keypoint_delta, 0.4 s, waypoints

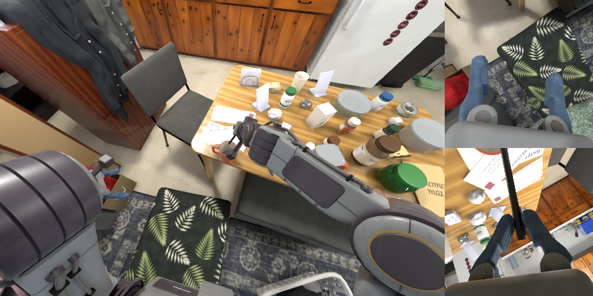R 64 442 310, -13 75 65, -93 -32 19, 9. L -318 456 115, 21 93 31, 53 15 -83, 72. Base. Camera 672, 0 89 47, 100 0 0

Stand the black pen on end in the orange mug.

R491494496488496504503508492 L500500500
